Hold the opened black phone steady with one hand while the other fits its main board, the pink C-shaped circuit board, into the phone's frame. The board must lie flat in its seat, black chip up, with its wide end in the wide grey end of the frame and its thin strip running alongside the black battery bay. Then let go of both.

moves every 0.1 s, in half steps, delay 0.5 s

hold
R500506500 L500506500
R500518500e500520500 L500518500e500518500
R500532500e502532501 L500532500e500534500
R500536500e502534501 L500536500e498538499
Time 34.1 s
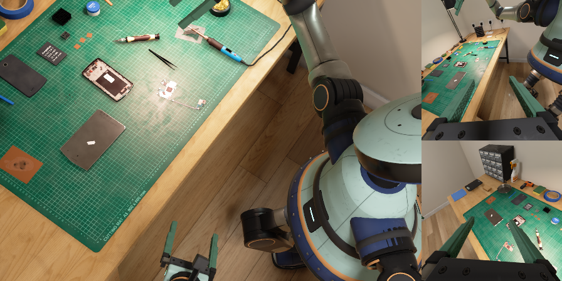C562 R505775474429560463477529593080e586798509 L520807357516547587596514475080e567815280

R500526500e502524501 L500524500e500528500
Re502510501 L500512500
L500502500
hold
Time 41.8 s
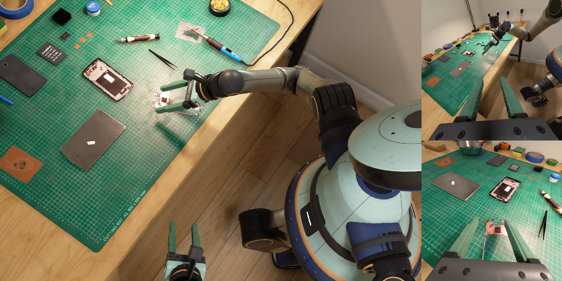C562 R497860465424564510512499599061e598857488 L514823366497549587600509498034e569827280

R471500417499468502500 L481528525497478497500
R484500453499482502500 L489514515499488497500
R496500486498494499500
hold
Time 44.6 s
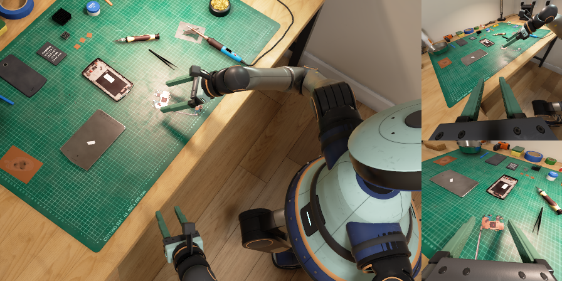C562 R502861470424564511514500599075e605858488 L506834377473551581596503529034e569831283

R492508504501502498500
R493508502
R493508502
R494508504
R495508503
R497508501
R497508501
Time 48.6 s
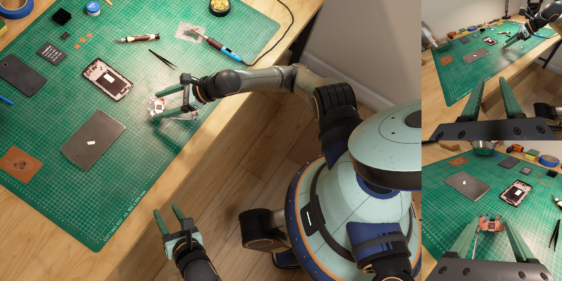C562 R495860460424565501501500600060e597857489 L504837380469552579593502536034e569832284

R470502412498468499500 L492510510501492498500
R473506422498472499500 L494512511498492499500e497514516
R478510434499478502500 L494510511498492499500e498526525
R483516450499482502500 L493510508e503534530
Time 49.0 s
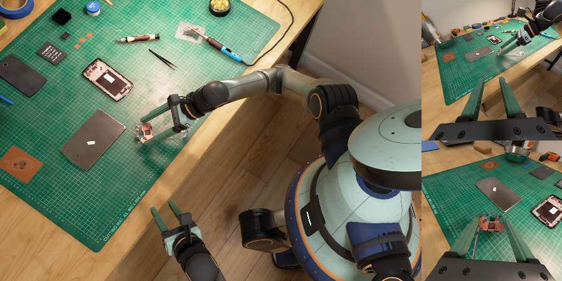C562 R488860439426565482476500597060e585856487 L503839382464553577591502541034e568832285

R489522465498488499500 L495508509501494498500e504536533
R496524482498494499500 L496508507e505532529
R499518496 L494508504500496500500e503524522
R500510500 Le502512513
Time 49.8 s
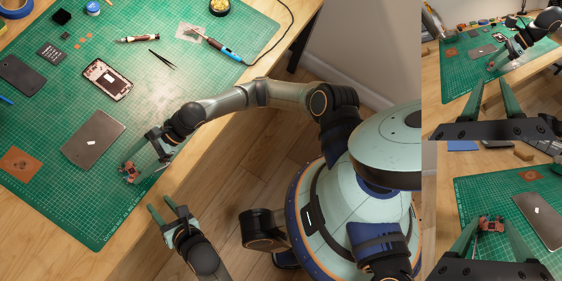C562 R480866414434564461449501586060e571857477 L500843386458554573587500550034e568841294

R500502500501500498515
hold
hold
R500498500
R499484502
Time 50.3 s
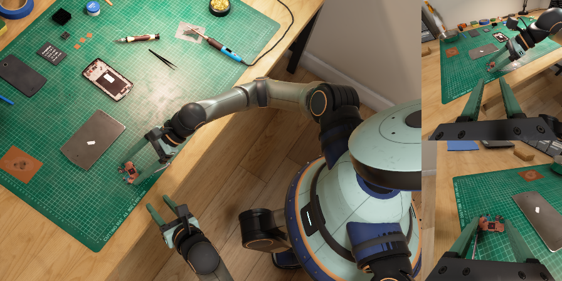C562 R480866414434564461449500586060e571858477 L500844387457554572586500551034e568843296

R499468504 L499502502
R498458512499508502500 L496504505
R499460523499516502500 L494506511
R499464535501526503500e496502494 L489510520
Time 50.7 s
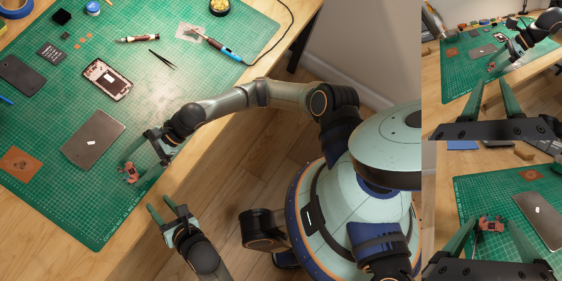C562 R480866414434565461449500586075e571857477 L500844387457554572586500551034e568843296

R498470546501532503505 L485514527
R495478553501534503500 L484516530
R496480564501536503500 L482516530
R496486570501536503500 L482516530498498499500
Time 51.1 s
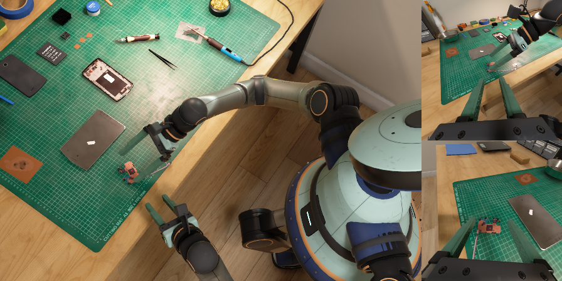C562 R480860416433564463452500588075e569856477 L499844387457554572586500551034e568843296

R494490574501536504500 L482516530
R493494578501536504500 L482516530500500500500
R494498582501536503500 L482518528
R494502582499536502500e509486524 L484518530
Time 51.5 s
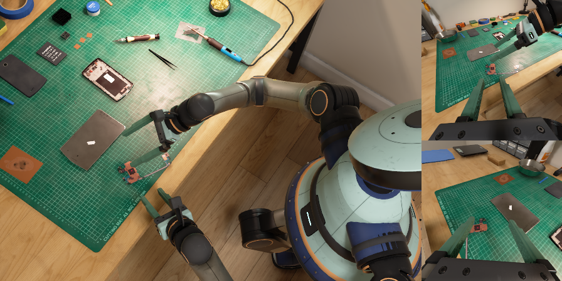C562 R479853426425563481474499597080e569856477 L496847393458554573586500550034e566843301

R494506580499534502500e508470540 L484516530
R493508578501534503500e505448554 L482516530
R493512573501534503500e499432559 L482518528
R493514567501536503500e491426552 L482518528
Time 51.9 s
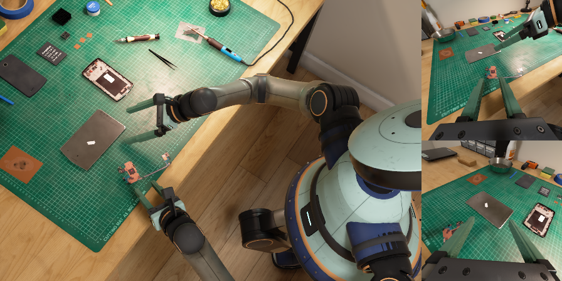C562 R478851443421561502502498600080e570856479 L492851400458555572586500551034e564843308

R493518561501534503500e486430537 L482516528
R492518550499532502500e482440523 L485514527
R493518540499528502500e479452512 L485512525
R495516528499524502500e478464503 L487512521
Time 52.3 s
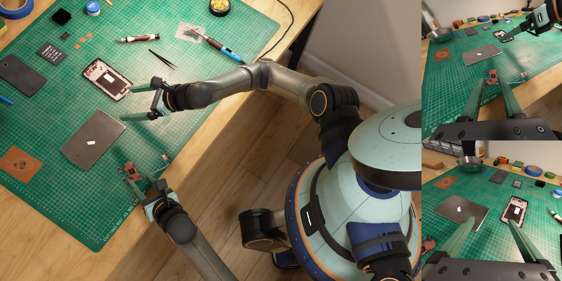C562 R476853461423560523528498596080e572849487 L488855406458555572586500551034e562843314

R498516520499520502500e480476498 L490510518
R496514511499514502500e484486497 L491508514
R495512509500508500500e492492499 L494506513
R498508506e496496499 L496504507
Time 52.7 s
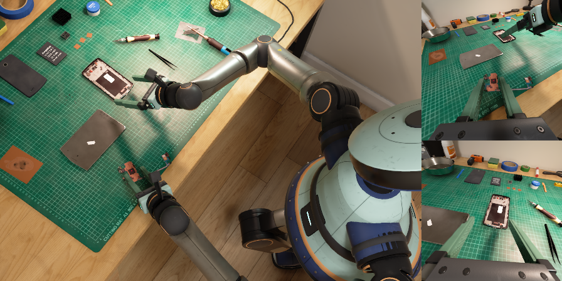C562 R474857473430558542551499586080e569834495 L484858412458555572586500551034e561841321

Re498498499
hold
hold
L500500500
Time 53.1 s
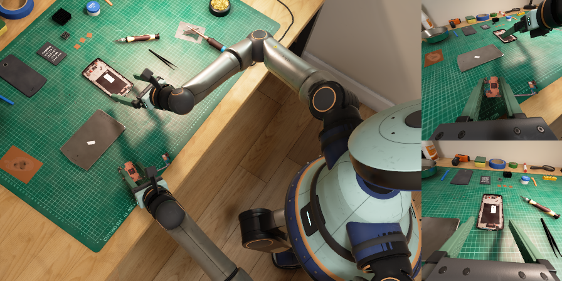C562 R473860477436557551562500579080e565828495 L482860416458555572586500551034e560840326

hold
hold
R498502499 L500502500
R494506500 L501504503
R491508501499500502500 L501508504
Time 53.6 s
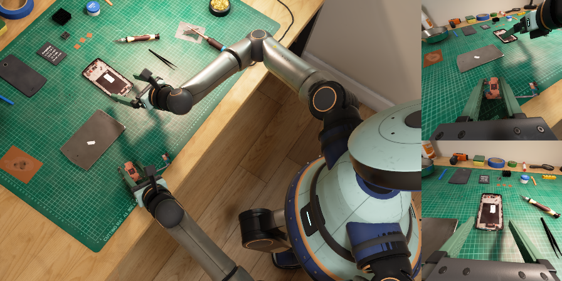C562 R473861478436557551562499578080e564828495 L482860417457555572586500551034e560840327

R493508502 L501508504
R493508502e497492501 L501508503
R493506502500498500500 L501508503500502500500
R495504503 L501508503
R495508503 L499508502
R496510501e496496499 L499508502
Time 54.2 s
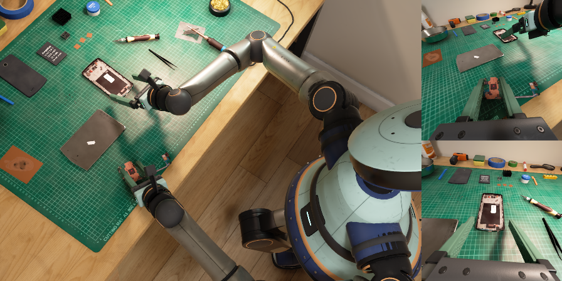C562 R472862478436557551562500578080e564828495 L482861417457555572586500551034e560840328

R498510499e497494501 L499508502
R500508500e499494502 L499508502
R500510500e501496503 L500508500
R500508500 L502506501
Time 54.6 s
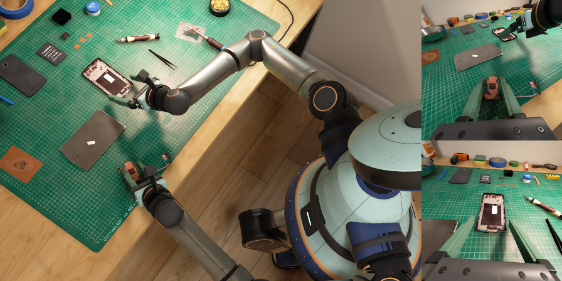C562 R471863478435557551562500579080e564827495 L482863418458555572587500550034e560840328

L500506500
hold
L500502500
L500504500
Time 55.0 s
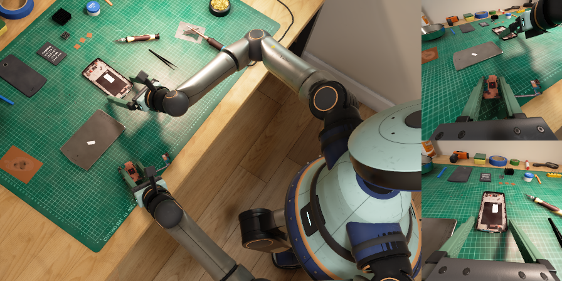C562 R470865478435557551561500579080e563827495 L482865418458555572587500550034e561841329

L500506500
L500500500
hold
hold
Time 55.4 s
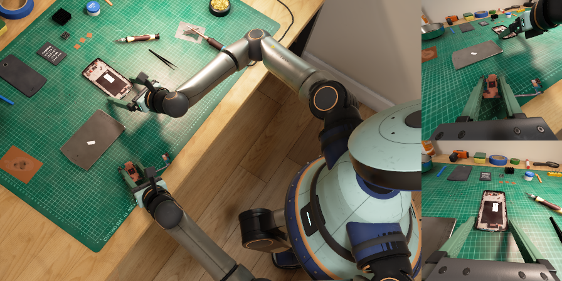C562 R470866478435557551562500579080e563827495 L482866418458554573587500550034e561841329

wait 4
R500500500500500500484 L500500500500500500483
hold
hold
hold
R500498500 L501498498
R503490497500496500500 L500486500
R509480490500492500500 L501472503500500500494
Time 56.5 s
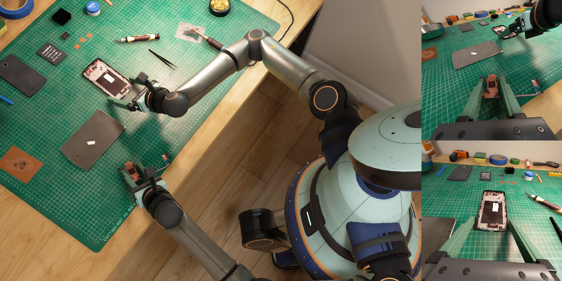C562 R470866478435557551562500579079e563827495 L482866418458555572587500550034e561841329

R516476482500484500500 L501452504
R524478472500478500500 L501440504
R533488465502470501500 L501442504
R537496459502466501500 L501454504500498500500
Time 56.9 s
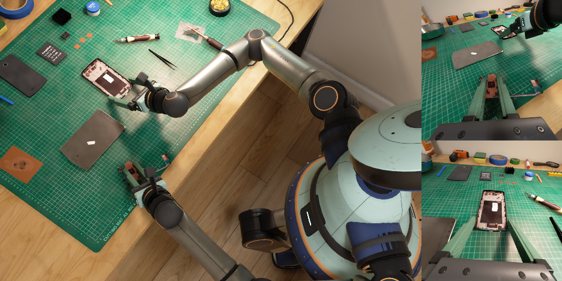C562 R470866478435557551562500579074e563827495 L482866418458555572587500550022e561841329

R539500458500464500500 L499476504
R539500458500464500500 L497492503
R540502456500462500500 L495500503
R538502456500464500500 L495500503
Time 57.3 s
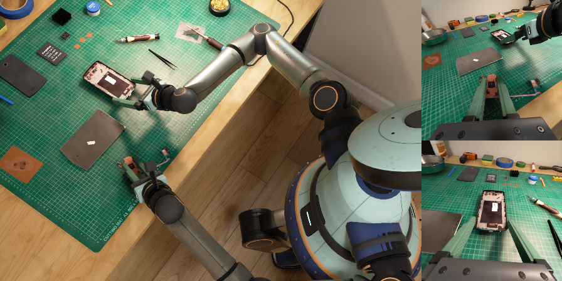C562 R474862474430557543552500585074e567823499 L482857419458555572586500550022e559838329

R540500456500464500500 L494500500500498500500
R540500456500464500500 L494500500
R540500456500462500500 L495500503500498500500
R540502456500462500500 L497500503
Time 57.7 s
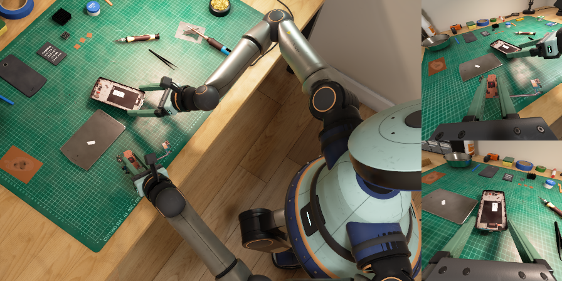C562 R482861465421557523528499596074e576816505 L482850420457555572586500551022e558835330

R542500457500464500500e534478507 L499500504e501500503
R542502457500466500500e534486505 L500500506e499496502
R540500456500464500500e530486504 L501500509500498500500e499496502
R539502460500466500500 L506500508
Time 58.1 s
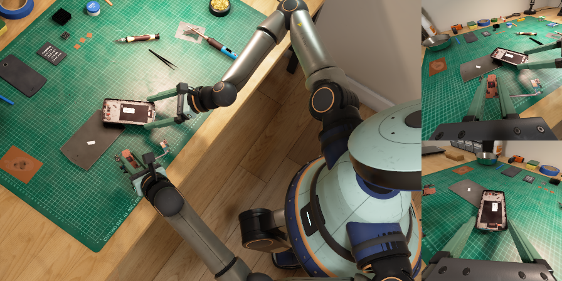C562 R491861456418557500500500600074e585808509 L480850420457555572586500552022e558834330

R532508466500470500500 L508500509499498502500
R525516475500476500500 L510504509
R516520482498484499500 L511514512
R511522487498490499500e499518502 L515524513499500502500
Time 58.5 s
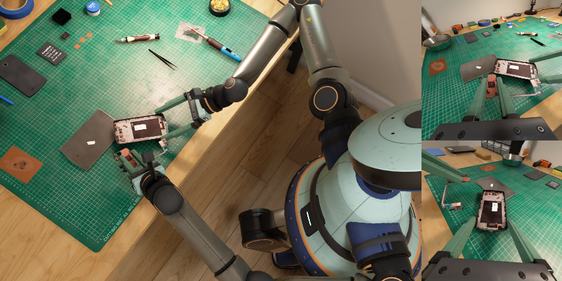C562 R500862446420557478473499596074e592802510 L480850421456555571585500552022e557834331

R505514491500494500500e501518503 L518536515
R501506496e501512503 L521544513
L519534513
L513522511
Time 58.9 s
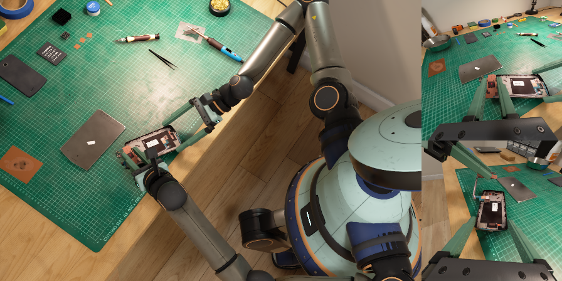C562 R508863439427557461452499588074e595799510 L481851423455555570585501553022e558834332

L508512507
hold
hold
hold
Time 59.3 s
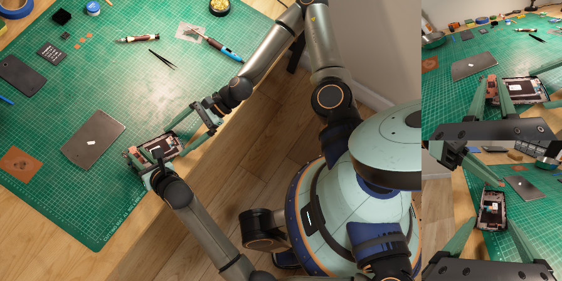C562 R509866437430556457447500585074e596802511 L485858426454554570585502553022e560839333

L498500499497498501500
hold
L499498502500500500500
hold
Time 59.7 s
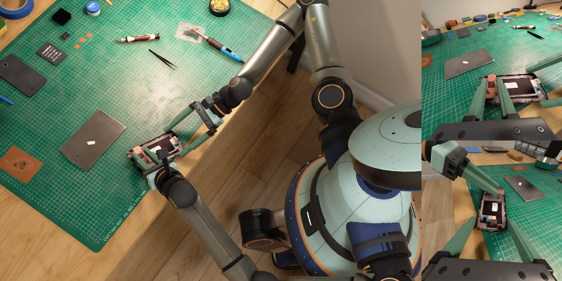C562 R509866437430556457447500585074e596802511 L487861428454554570585502553022e561841333

L500500500
hold
L504502501
L509504505500502500500
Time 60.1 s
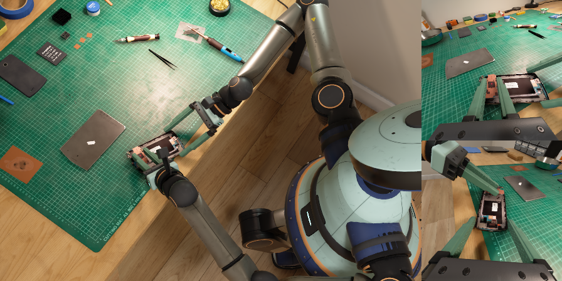C562 R509866437430556457447500585074e596802511 L487861428454555570584503554022e561841333

L509504505
L507504504
L504506501
hold
L500504500
L500504500
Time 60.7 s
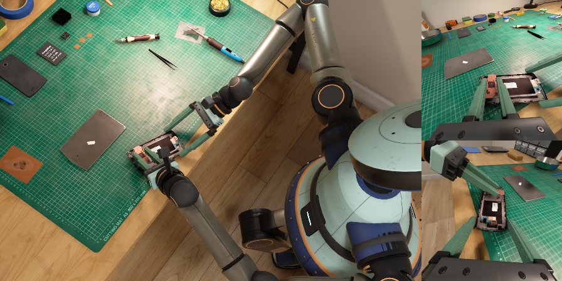C562 R509866437430556457447500585074e596802511 L488861428454555570584503554022e562841333

L498504499
L498504499
L499504502
L501504503
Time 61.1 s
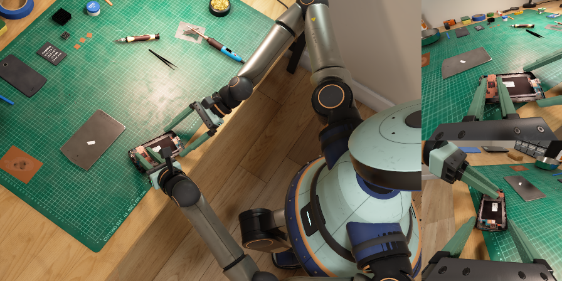C562 R509866437430556457447500585074e596802511 L489862429454555570585503553022e562842333

L504504501
L504504501
L502506501
hold
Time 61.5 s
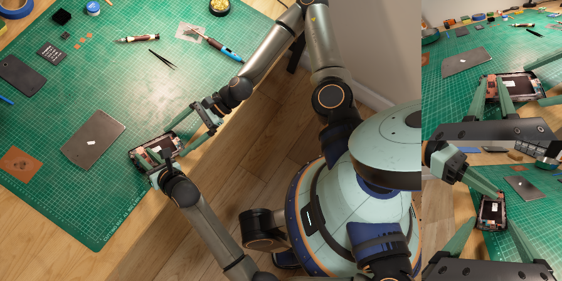C562 R509866437430556457447500585074e596802511 L489863428454555570585503553022e562842333

L500504500
L500504500
hold
hold
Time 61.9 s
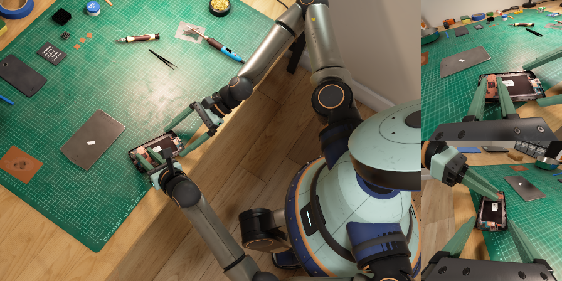C562 R509866437430556457447500585074e596802511 L490863429454555570585503553022e563843333

hold
L496496499499500502500
L494492500497502503500
L494492500
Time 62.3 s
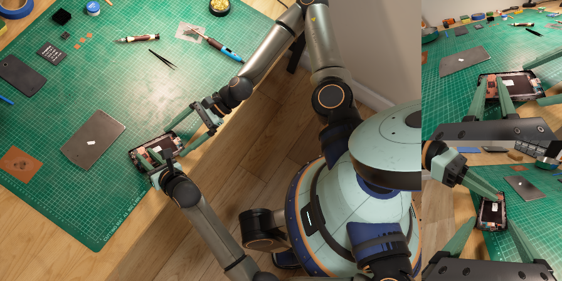C562 R509866437430556457447500585074e596802511 L490864429454555570585502553022e563843333

hold
hold
hold
L500500500
hold
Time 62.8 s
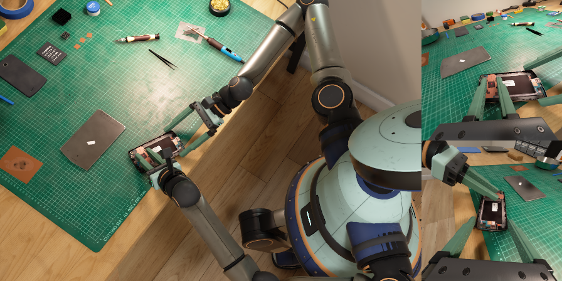C562 R509866437430556457447500585074e596802511 L489863429454555570585504552022e562843333

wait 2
L500502500499500502500
L500504500
L500504500
L501506498
hold
L500504500
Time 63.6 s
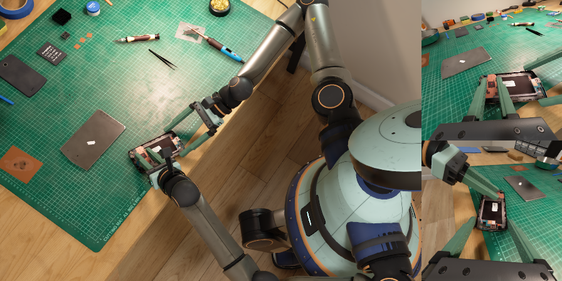C562 R509866437430556456447500585074e596802511 L489863429454555570585504552022e562842333

L499504502
L499506502
L500506500
L502506501
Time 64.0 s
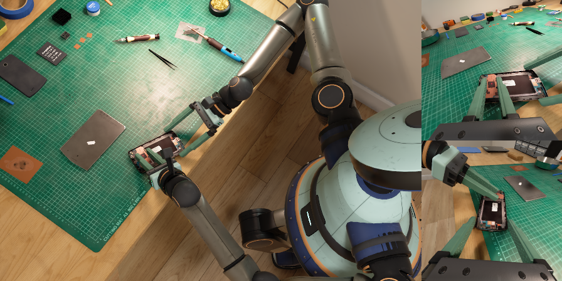C562 R509866437430556456447500585074e596802511 L489864429454555570585505552022e563843333

hold
L502504501
L502504501
L501504503
